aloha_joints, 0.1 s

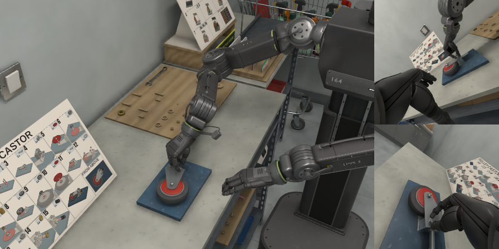R joints 31 59 -35 98 36 -69 52, 553 -395 72, 0 0 -100, 92 -39 0, 0, tips 7 31 105, 20 47 105, 6 38 58, -9 34 52, -18 34 46. L joints 85 3 -106 64 102 -19 -11, 588 -168 117, 12 -27 -96, -41 87 -29, 81, tips 13 10 103, 18 -89 104, 3 -90 105, -11 -90 102, -24 -88 86. Torso joints 770. Base. Camera 1316 101 938, -68 -41 -61, -52 85 0
[1.477, 0.057, -1.853, 1.117, 1.776, -0.331, -0.194, 1.00, 0.013, 0.010, 0.103, 0.018, -0.089, 0.104, 0.003, -0.090, 0.105, -0.011, -0.090, 0.102, -0.024, -0.088, 0.086, 0.547, 1.028, -0.617, 1.708, 0.622, -1.205, 0.902, 0.00, 0.007, 0.031, 0.105, 0.020, 0.047, 0.105, 0.006, 0.038, 0.058, -0.009, 0.034, 0.052, -0.018, 0.034, 0.046, 0.770, 0.000, 0.000, 0.000]

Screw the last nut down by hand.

[1.477, 0.057, -1.852, 1.117, 1.777, -0.332, -0.195, 1.00, 0.013, 0.010, 0.103, 0.018, -0.089, 0.104, 0.003, -0.090, 0.105, -0.011, -0.090, 0.102, -0.024, -0.088, 0.086, 0.547, 1.027, -0.618, 1.708, 0.621, -1.205, 0.902, 0.00, 0.018, 0.044, 0.100, 0.016, 0.035, 0.100, 0.006, 0.038, 0.057, -0.009, 0.034, 0.052, -0.018, 0.034, 0.046, 0.770, 0.000, 0.000, 0.000]
